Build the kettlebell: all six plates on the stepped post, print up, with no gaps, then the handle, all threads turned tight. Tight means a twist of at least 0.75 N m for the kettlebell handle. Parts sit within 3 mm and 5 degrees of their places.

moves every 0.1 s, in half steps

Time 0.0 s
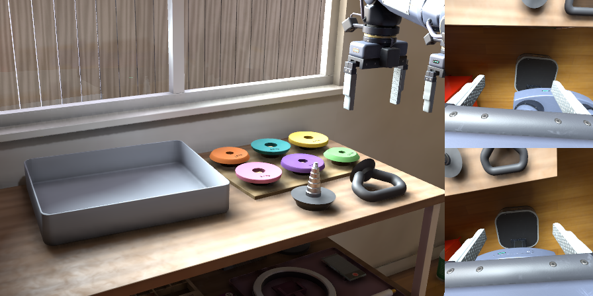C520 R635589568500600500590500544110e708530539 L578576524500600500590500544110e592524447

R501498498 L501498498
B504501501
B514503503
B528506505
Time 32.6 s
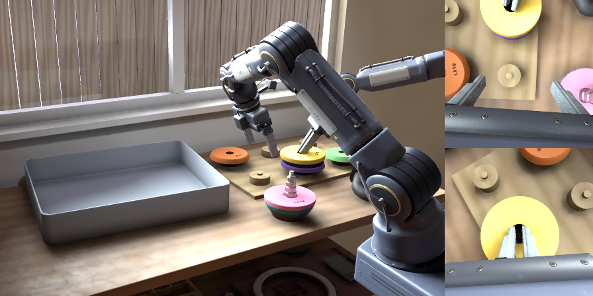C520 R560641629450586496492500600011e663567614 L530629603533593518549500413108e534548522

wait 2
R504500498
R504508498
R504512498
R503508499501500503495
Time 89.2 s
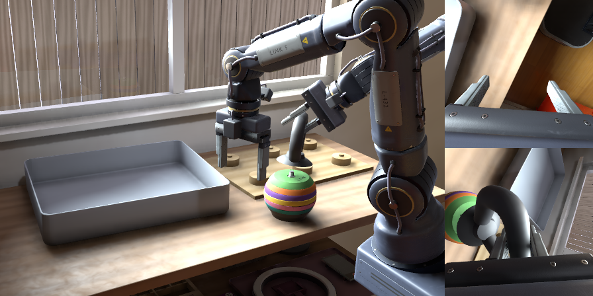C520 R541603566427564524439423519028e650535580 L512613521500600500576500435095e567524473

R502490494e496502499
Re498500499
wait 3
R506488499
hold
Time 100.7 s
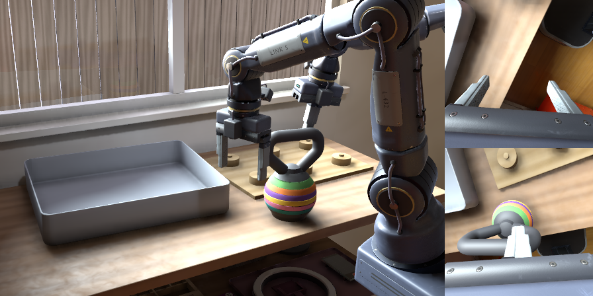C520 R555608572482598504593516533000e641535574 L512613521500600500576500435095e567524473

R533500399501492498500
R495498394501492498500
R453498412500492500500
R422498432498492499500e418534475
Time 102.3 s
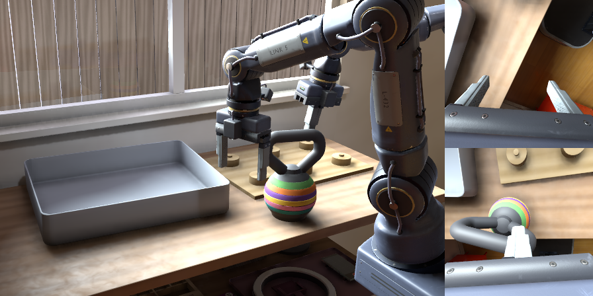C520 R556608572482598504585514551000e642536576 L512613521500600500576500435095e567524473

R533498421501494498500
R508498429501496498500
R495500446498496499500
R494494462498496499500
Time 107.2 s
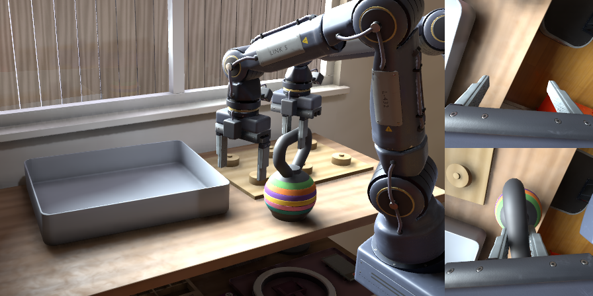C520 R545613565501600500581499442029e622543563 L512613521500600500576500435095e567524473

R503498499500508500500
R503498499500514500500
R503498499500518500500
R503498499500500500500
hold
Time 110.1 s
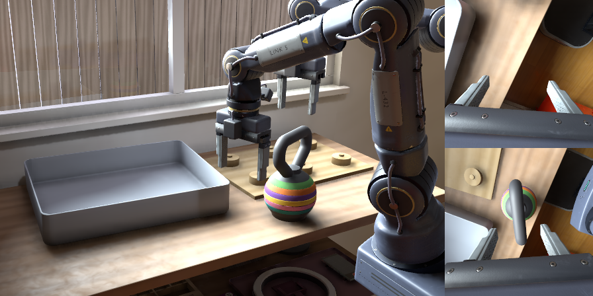C520 R545591565499600500581500441070e624541560 L512613521500600500576500435095e567524473

done
